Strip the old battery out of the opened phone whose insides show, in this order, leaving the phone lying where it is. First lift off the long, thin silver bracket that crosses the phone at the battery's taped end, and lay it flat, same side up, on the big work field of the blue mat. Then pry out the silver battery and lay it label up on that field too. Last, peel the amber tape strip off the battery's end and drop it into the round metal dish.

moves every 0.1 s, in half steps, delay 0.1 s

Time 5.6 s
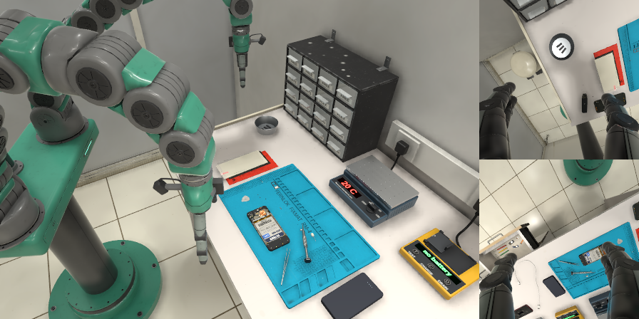C542 R475638351500600500499500600126t500425646i512574647m488574647e416546359 L493641518500600500501500400126t500575645i512426647m488426647e432560507

hold
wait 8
R502502502
R508506510500498500500t500506500i500494500m500494500
R516512520500496498500t500512500i500489500m500489500
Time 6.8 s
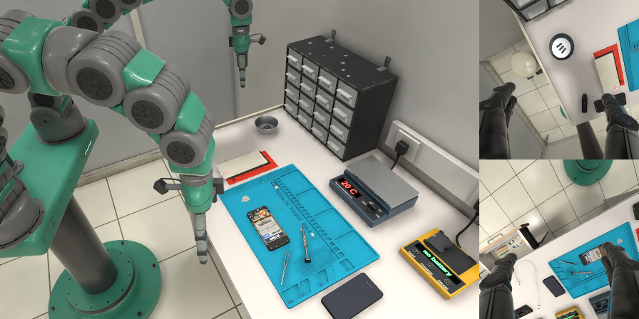C542 R475639351500600500498500600126t500426646i512572647m488572647e417547360 L493641518500600500501500400126t500575645i512426647m488426647e432560507

R523518532501494496500i500489500m500489500
R528522539501494496500t500510499i500490499m500490499
R534526547501492496500t500507500i500489500m500489500
R541530552501490496500t500506500i500489500m500489500
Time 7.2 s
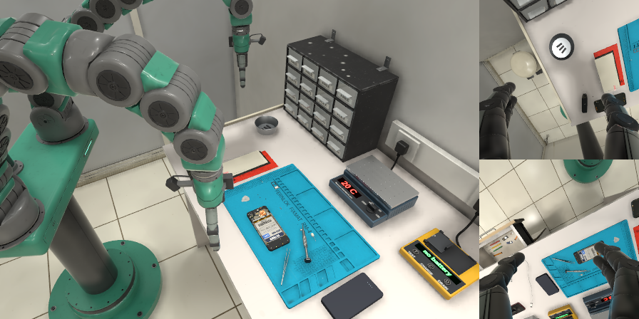C542 R480642357502600501495499600104t500439646i512560647m488560647e420549363 L493641518500600500501500400126t500575645i512426647m488426647e432560507

R545534562501488494500t500505500i500488500m500488500
R549536564501488494500t500506500i500489499m500489499
R551538565502488492500t500507499i500489494m500489494
R553538565502488492500t500508500i500488489m500488489
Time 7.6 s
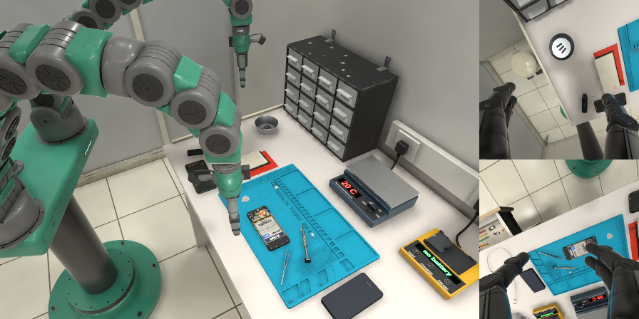C542 R491651371505600502486499599080t500447646i512544645m488544645e429556372 L493641518500600500501500400126t500575645i512426647m488426647e432560507

R551536565502488492500t500509499i500487485m500487485
R551536565502488492500t500509496i500489489m500489489
R551538565502488492500t500509492i500489494m500489494
R551538565502488492500t500509489i500490498m500490498
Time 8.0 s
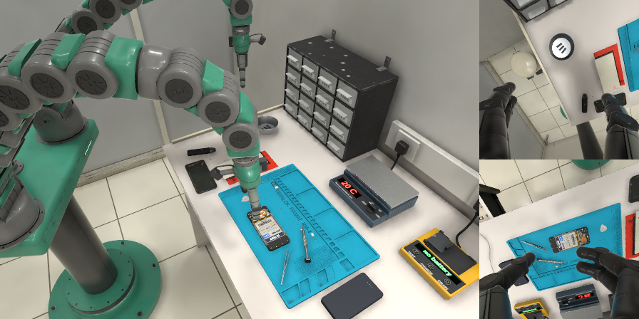C542 R502658385509600503477499597054t500458642i512529631m488529631e437564381 L493641518500600500501500400126t500575645i512426647m488426647e432560507

R551538565502488492500t500512487i500489499m500489499
R551538565502488492500t500510491i500494500m500494500
R549544562502488492500t500508495i500495500m500495500
R545552555502488492500t500506499i500495500m500495500
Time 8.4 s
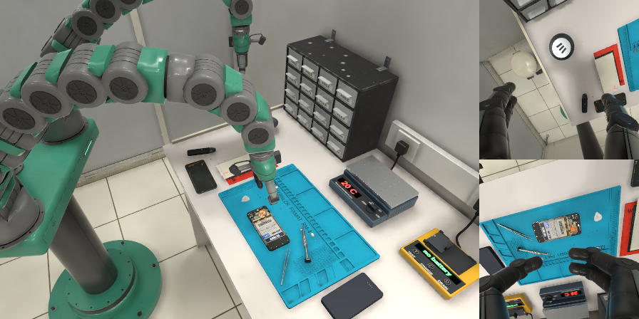C542 R512666398512599505469499595032t500470629i512520631m488520631e445573390 L493641518500600500501500400126t500575645i512426647m488426647e432560507

R537564545502488492500t500506500i500496500m500496500
R529566535502486490500t500508500
R517568522502488492500
R511566513502490492500t500505500
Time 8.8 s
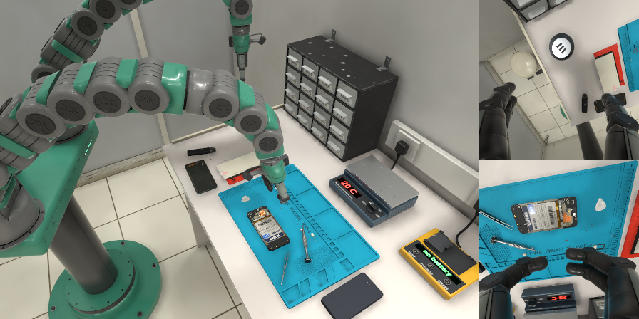C542 R517678405515599507461499592022t500477630i512516631m488516631e450581394 L493641518500600500501500400126t500575645i512426647m488426647e432560507

R505558505501492494500t500504500
R500550500501492494500t500500499i500499500m500499500
R500540498501494496500t500502498i500497498m500497498
R498532498500496498500t500501500i500499500m500499500
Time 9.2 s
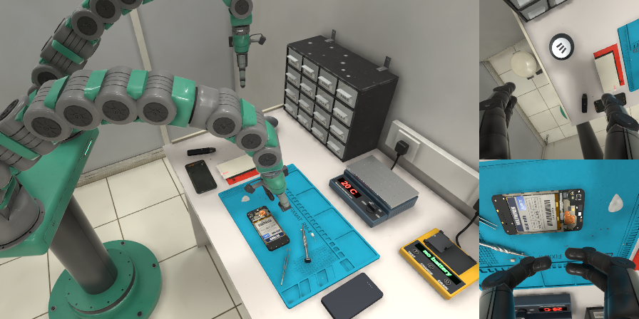C542 R518690406518598509456500590018t500481629i512516631m488516631e452588395 L493641518500600500501500400126t500575645i512426647m488426647e432560507

R500518500t500502501i500501500m500501500
hold
hold
hold
hold
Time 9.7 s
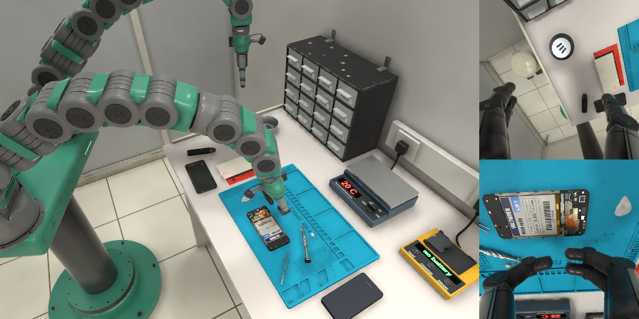C542 R518693406518598509455500589016t500483630i512516630m488516630e452591394 L493641518500600500501500400126t500575645i512426647m488426647e432560507

R501512496
R501526494
R501536494
R499536496
R499532496
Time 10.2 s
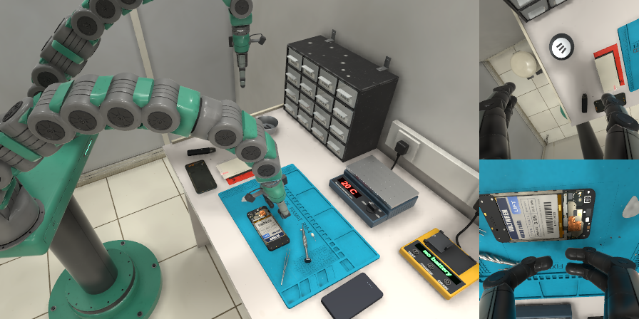C542 R519698405518598509455500589016t500483630i512516630m488516630e454595394 L493641518500600500501500400126t500575645i512426647m488426647e432560507

R498522498
R500512500
hold
hold
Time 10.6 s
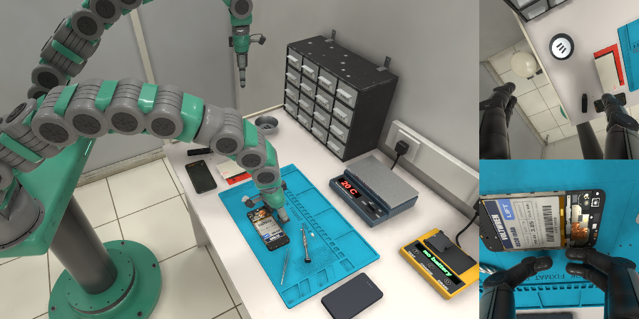C542 R518702405518598509455500589016t500483630i512516630m488516630e454597394 L493641518500600500501500400126t500575645i512426647m488426647e432560507

hold
R504500501
R506502501i500500501
R504504501
R500506500
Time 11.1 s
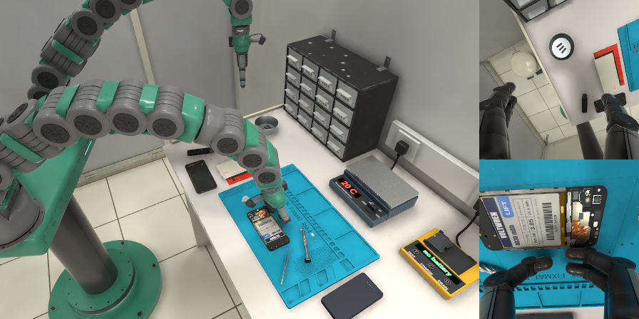C542 R519702405518598509455500589016t500483630i512516631m488516630e455597394 L493641518500600500501500400126t500575645i512426647m488426647e432560507

hold
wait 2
R500498498i500501501
R498496498
hold
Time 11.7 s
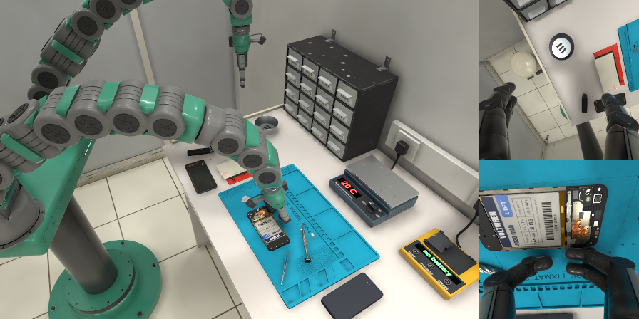C542 R519702405518598509455500589016t500483630i512516631m488516630e455597394 L493641518500600500501500400126t500575645i512426647m488426647e432560507

R496500499
R498504500
R500506500
hold
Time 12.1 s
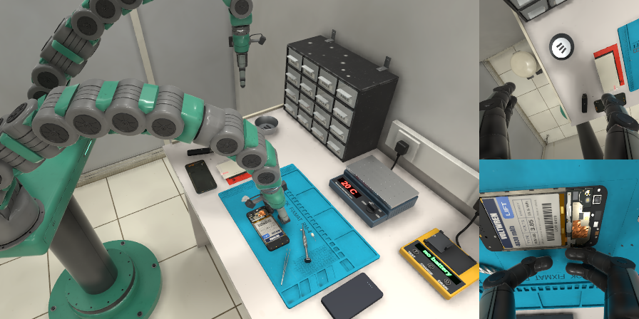C542 R519702405518598509455500589016t500483630i512516630m488516630e455597394 L493641518500600500501500400126t500575645i512426647m488426647e432560507

hold
hold
R500496500
R500492498
R500492498
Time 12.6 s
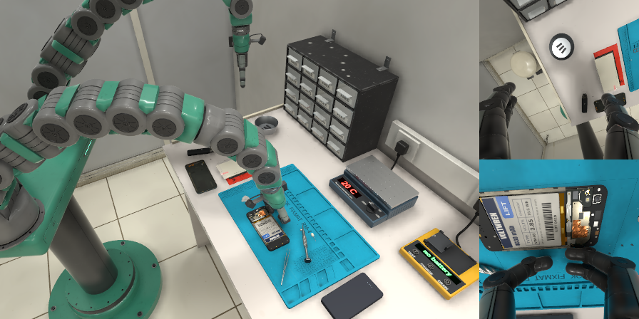C542 R519701405518598509455500589016t500483630i512516631m488516630e455597394 L493641518500600500501500400126t500575645i512426647m488426647e432560507

hold
R498498500
R496500499
R498504500
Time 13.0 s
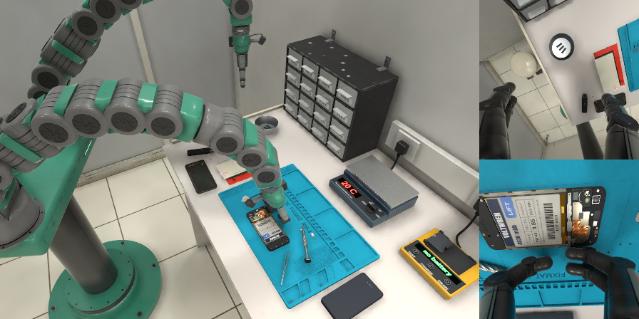C542 R519701405518598509455500589016t500483630i512516631m488516630e454596394 L493641518500600500501500400126t500575645i512426647m488426647e432560507

R500506500
R500508500
R500508500
hold
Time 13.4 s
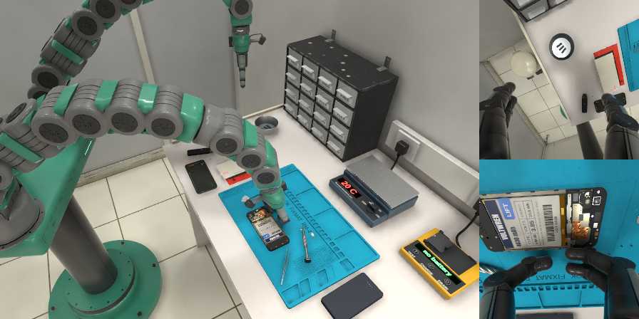C542 R518702405518598509455500589016t500483630i512516630m488516630e454597393 L493641518500600500501500400126t500575645i512426647m488426647e432560507

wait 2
R498504500
hold
R494504499i500501502
R493504496
R491504494i500502503
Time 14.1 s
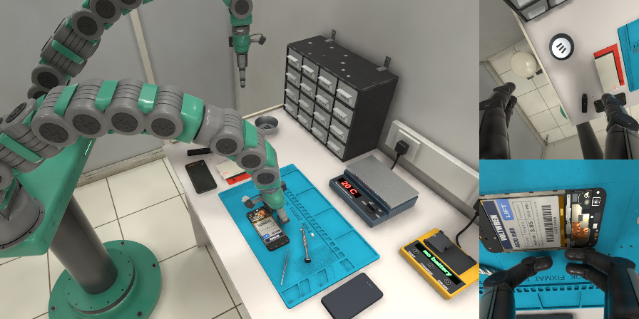C542 R518702405518598509455500589016t500483630i512515629m488516630e454596393 L493641518500600500501500400126t500575645i512426647m488426647e432560507

R489504493
R487506493
R485506495i500503503
R483506494
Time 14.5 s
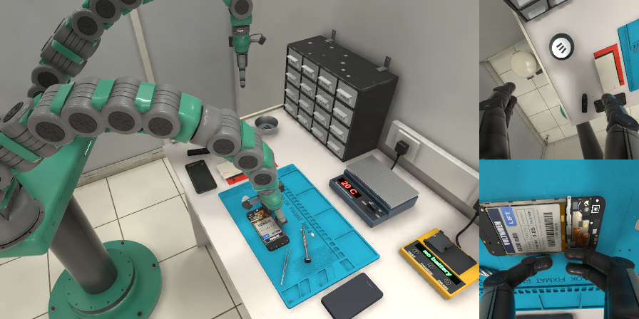C542 R516702404519598509455500589016t500483630i512515630m488516630e453595392 L493641518500600500501500400126t500575645i512426647m488426647e432560507

R483506492
Ri500504503
hold
Ri500504503
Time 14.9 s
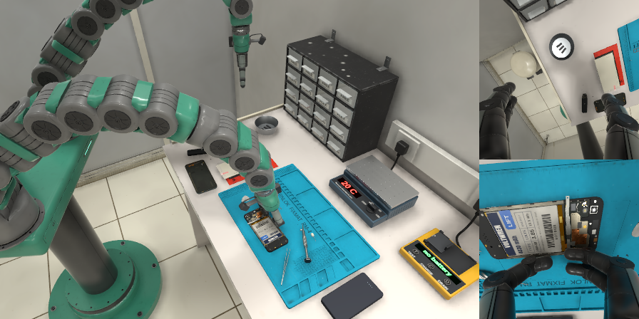C542 R514702403518598509455500589016t500483630i512515630m488516630e452594392 L493641518500600500501500400126t500575645i512426647m488426647e432560507

hold
Ri500504503
R498502500
R502500500i500505503
R504498501i500505503
R503498503
R503500505
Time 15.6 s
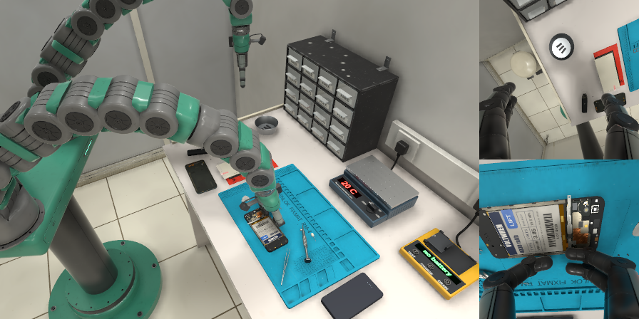C542 R515702403518598509455500589017t500483630i512517631m488516630e453594392 L493641518500600500501500400126t500575645i512426647m488426647e432560507

R503500507 L500500500
R503500505i500502502
hold
R500502500i500500501
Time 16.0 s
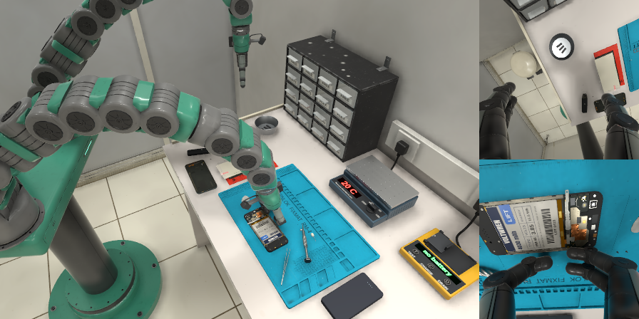C542 R516701404518598509455500589017t500483630i512518632m488516630e453595392 L493641518500600500501500400126t500575645i512426647m488426647e432560507

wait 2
R498500500i500499500
R496496499
R493496496i500499499
R491498496i500499499
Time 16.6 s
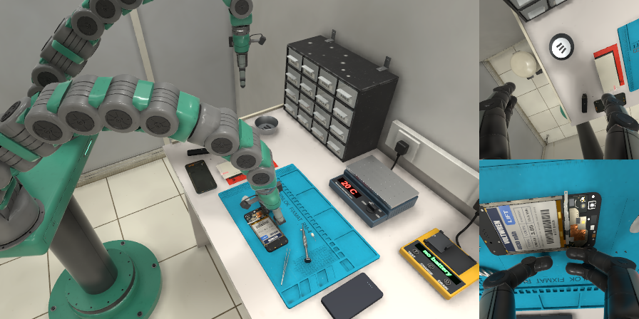C542 R515701404518598509455500589017t500483630i512517632m488516630e453594392 L493641518500600500501500400126t500575645i512426647m488426647e432560507

R493502496
R495504497i500499499
R497504497
R498504498
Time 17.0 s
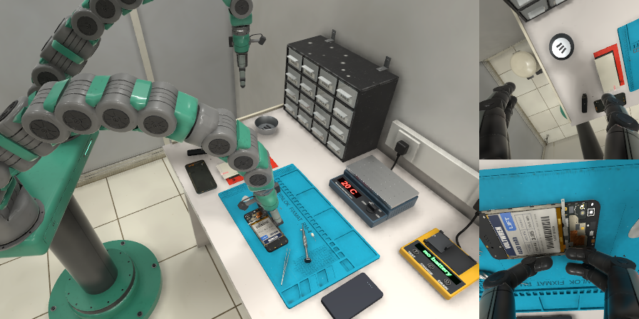C542 R513702403518598509455500589016t500483630i512516631m488516630e452593392 L493641518500600500501500400126t500575645i512426647m488426647e432560507

R498504498
R497502497
R495502497
R495502497i500501501
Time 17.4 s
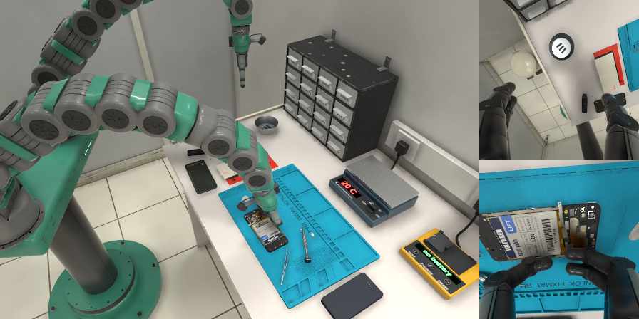C542 R513702402518598509455500589016t500483630i512515630m488516630e451593391 L493641518500600500501500400126t500575645i512426647m488426647e432560507

hold
Ri500501502
R498502500
hold
Ri500502502
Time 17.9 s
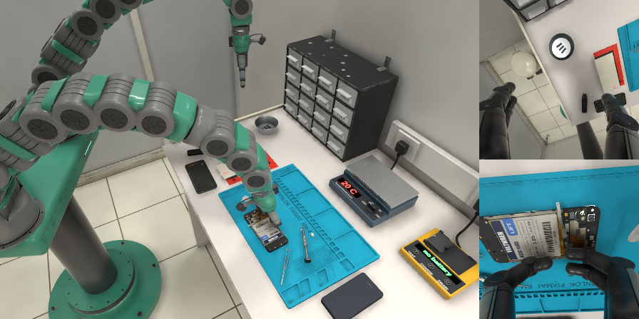C542 R512702402518598509455500589016t500483630i512515630m488516630e451593391 L493641518500600500501500400126t500575645i512426647m488426647e432560507

R498502498
R497502497
R493504494
R491504494i500502502
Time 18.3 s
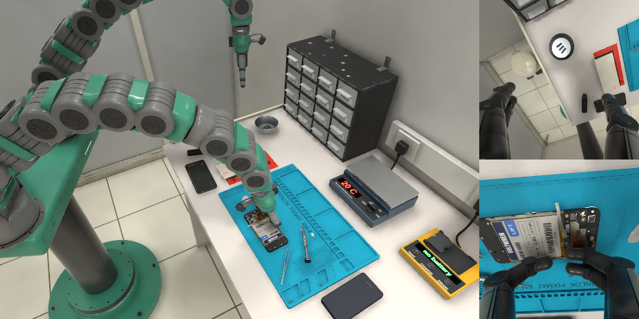C542 R512702402518598509455500589016t500483630i512515630m488516630e451593390 L493641518500600500501500400126t500575645i512426647m488426647e432560507

R489504493
R491504494
R493504496i500503502
R495504497
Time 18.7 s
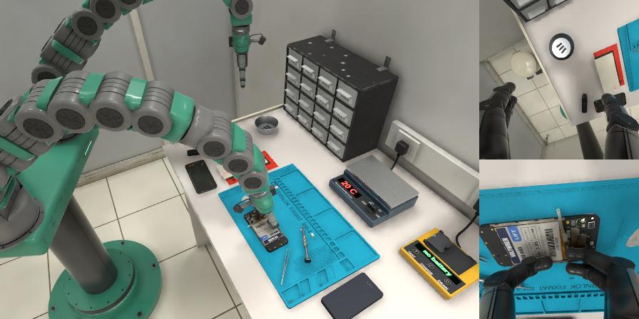C542 R510701401518598509455500589016t500483630i512516631m488516630e450592389 L493641518500600500501500400126t500575645i512426647m488426647e432560507

hold
hold
hold
hold
R500500502i500502501
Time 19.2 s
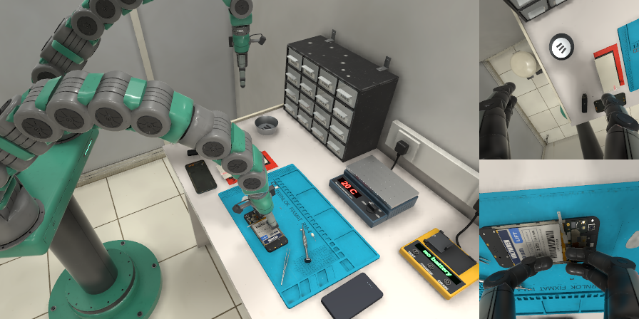C542 R510701400518598509455500589016t500483630i512516631m488516630e450591389 L493641518500600500501500400126t500575645i512426647m488426647e432560507

R502496502
R508494508
R514496511i500499500
R518500512i500498499
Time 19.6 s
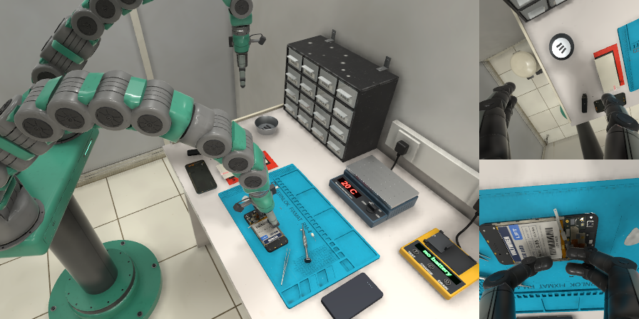C542 R511700401518598509455500589017t500483630i512518632m488516630e450591389 L493641518500600500501500400126t500575645i512426647m488426647e432560507

R516504510
R511504507
R503504503
R500504500
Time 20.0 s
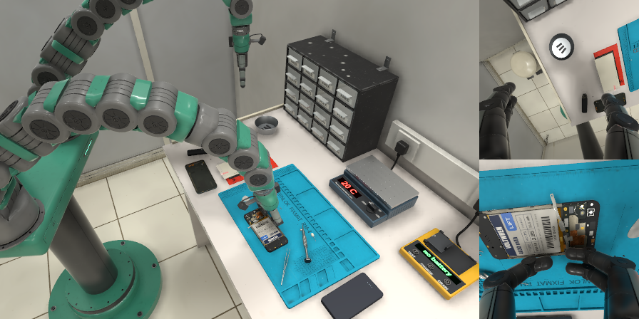C542 R514701403518598509455500589016t500483630i512516631m488516630e452593392 L493641518500600500501500400126t500575645i512426647m488426647e432560507

hold
R498502498
R495500495
R493500494
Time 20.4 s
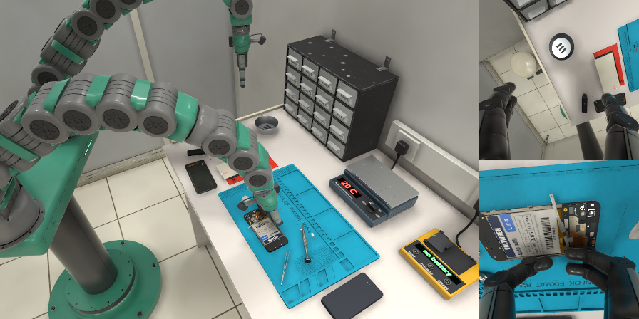C542 R513702403518598509455500589016t500483630i512516630m488516630e452593391 L493641518500600500501500400126t500575645i512426647m488426647e432560507

R491500494
R491502496
R493502496
R497502497
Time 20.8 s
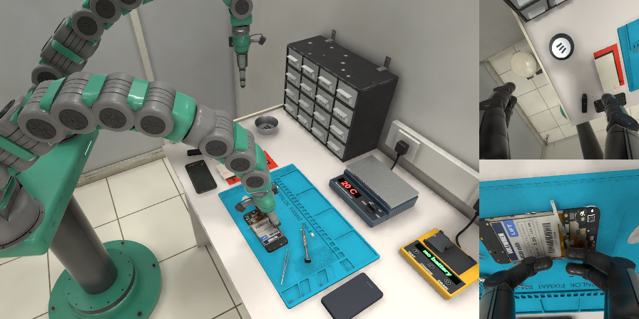C542 R511702402519598509455500589016t500483630i512516630m488516630e451592390 L493641518500600500501500400126t500575645i512426647m488426647e432560507

hold
hold
hold
hold
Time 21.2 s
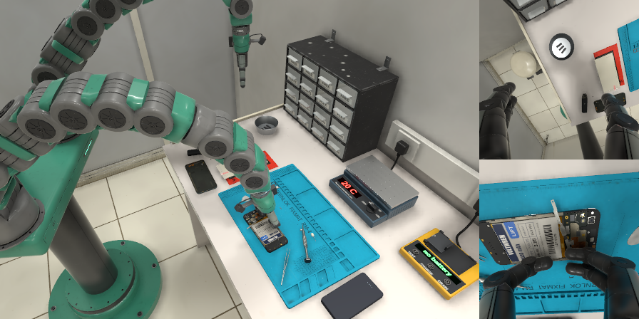C542 R511702401518598509455500589016t500483630i512516630m488516630e451592390 L493641518500600500501500400126t500575645i512426647m488426647e432560507

Ri500501501
hold
R500500500
R500498500
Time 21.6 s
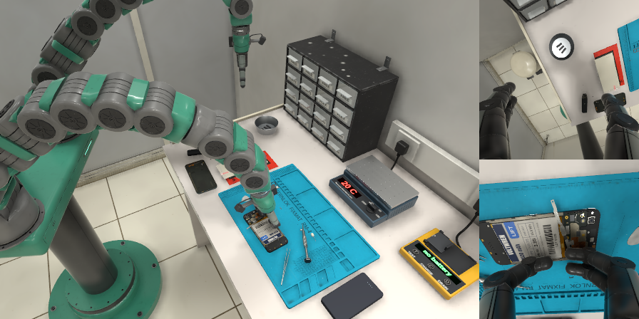C542 R511702401518598509455500589016t500483630i512516630m488516630e451592390 L493641518500600500501500400126t500575645i512426647m488426647e432560507

R498498500
R497500497
R495500495
R495500495
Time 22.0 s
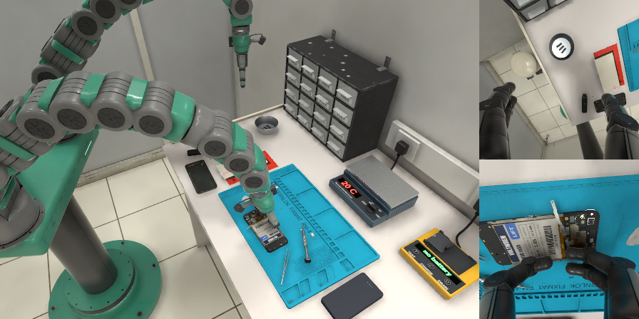C542 R511702401518598509455500589016t500483630i512516631m488516630e450592390 L493641518500600500501500400126t500575645i512426647m488426647e432560507

R495500495
R495500497i500500499
hold
R500500500
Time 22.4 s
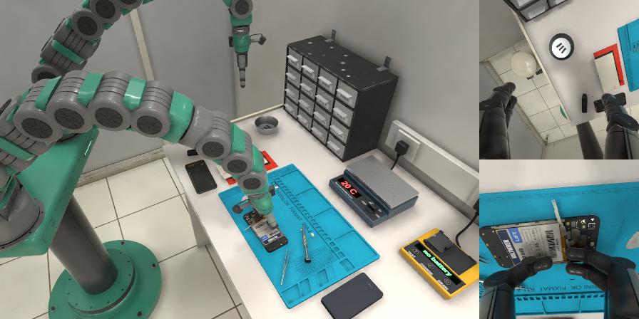C542 R510702400518598509455500589016t500483630i512516630m488516630e450591389 L493641518500600500501500400126t500575645i512426647m488426647e432560507

hold
hold
hold
R500496500
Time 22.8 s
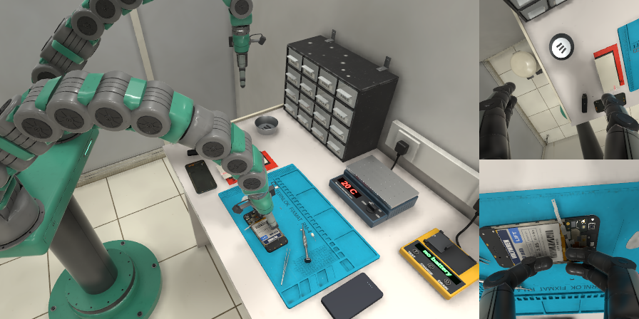C542 R510702400518598509455500589016t500483630i512516630m488516630e450591389 L493641518500600500501500400126t500575645i512426647m488426647e432560507

R500492500500498500500
R495486497500492500500
R484482490500486502500
R469488485497480503500
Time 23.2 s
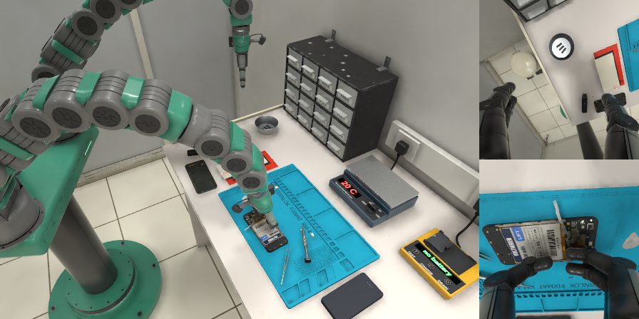C542 R509700400518598510452500588016t500483630i512516630m488516630e449590388 L493641518500600500501500400126t500575645i512426647m488426647e432560507

R455496480497476505500
R450500476497474505500
R452504477497474505500
R461514481497480505500
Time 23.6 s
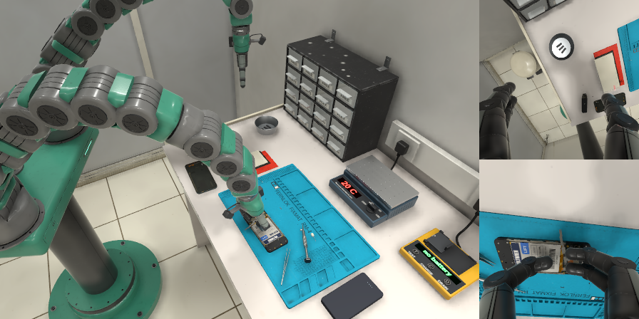C542 R499699395513599510436501577016t500483630i512516630m488516630e445586383 L493641518500600500501500400126t500575645i512426647m488426647e432560507

R474520488499488504500
R487522493500494502500
R495518497
R498510500
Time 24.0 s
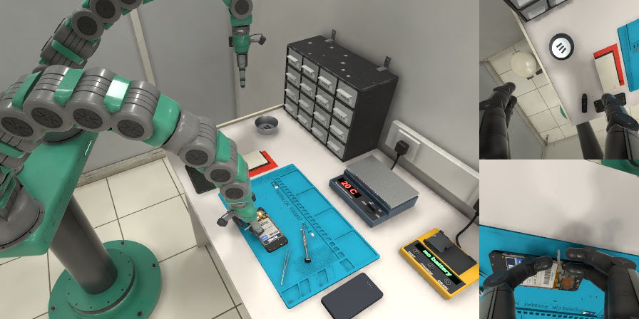C542 R495703393511599510432500573016t500483630i512516630m488516630e445587381 L493641518500600500501500400126t500575645i512426647m488426647e432560507

R500504502500500502500
hold
hold
Rt500502500i500498500m500498500
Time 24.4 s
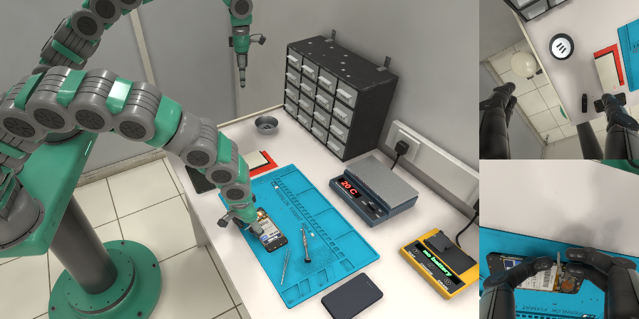C542 R495703393511599510432500573016t500483629i512516630m488516630e445588381 L493641518500600500501500400126t500575645i512426647m488426647e432560507

Rt500504500i500496500m500495500
R500500500
Rt500504500i500496500m500496500
Ri500496500m500496500
Rt500503500i500496500m500495500
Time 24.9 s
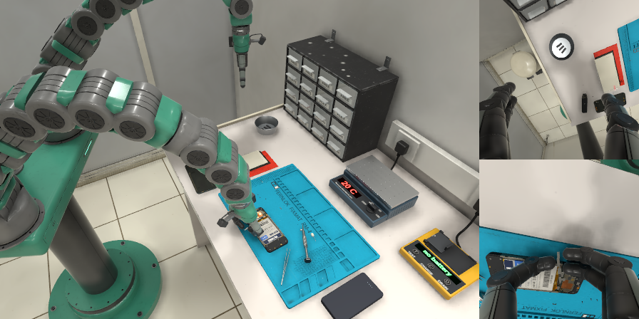C542 R495703393511599510432500573008t500487629i512513630m488512630e445588381 L493641518500600500501500400126t500575645i512426647m488426647e432560507

Rt500503500i500496500
Rt500504500i500495500m500496500
Rt500504500m500496500
Rt500504500i500496500
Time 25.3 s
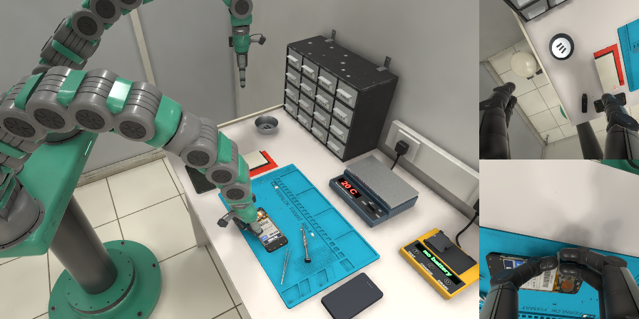C542 R495703393511599510432500573000t500490629i512508630m488507630e445588381 L493641518500600500501500400126t500575645i512426647m488426647e432560507

Rt500499500i500499500m500499500
Rt500500499i500499499m500499499
hold
Rt500502499i500499499m500498499
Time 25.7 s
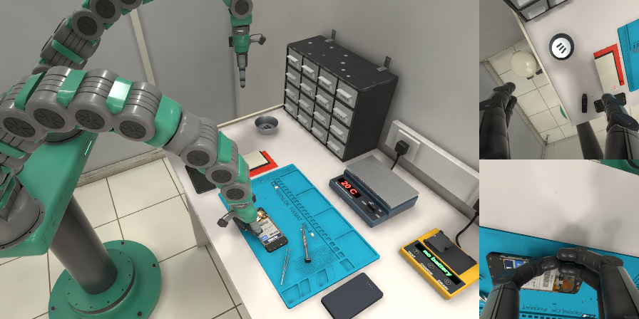C542 R495703393511599510432500573000t500492629i512506631m488505630e445588381 L493641518500600500501500400126t500575645i512426647m488426647e432560507

hold
hold
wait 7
R500498500
R500494500
